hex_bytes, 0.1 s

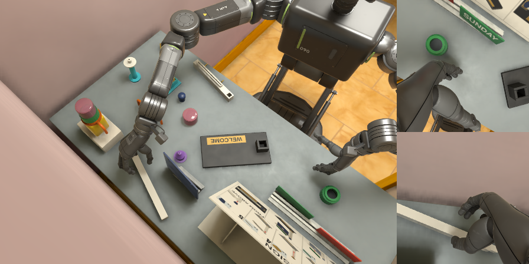R -191 922 316, 14 95 -27, -89 0 -46, 45, tips 15 17 124, 24 76 125, 6 77 125, -10 40 66, -22 39 59. L 382 908 356, -51 65 56, -14 -71 69, 96, tips 15 12 123, 21 -106 124, 4 -106 125, -13 -107 122, -28 -104 102. Base. Camera 1826, 0 90 43, 100 0 0

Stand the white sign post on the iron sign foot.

7FB80A8328097E37ED896800800800800800800800800800800800800800800800800800800800800800000800800800800800800800800800800800800800800800800800800
